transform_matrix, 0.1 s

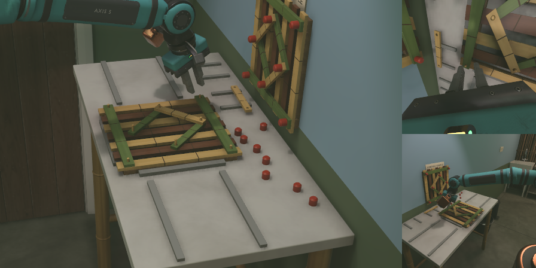R 951 -34 84, 35 4 -94, -93 -9 -35, 23. Camera 56 -1249 853, 52 68 -52, 81 -58 4
matrix: 0.096 -0.932 0.350 0.951 -0.995 -0.089 0.036 -0.034 -0.002 -0.352 -0.936 0.084; gripper: 0.023

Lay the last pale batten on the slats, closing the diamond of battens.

matrix: -0.087 -0.927 0.366 0.998 -0.996 0.081 -0.032 -0.023 0.000 -0.367 -0.930 0.083
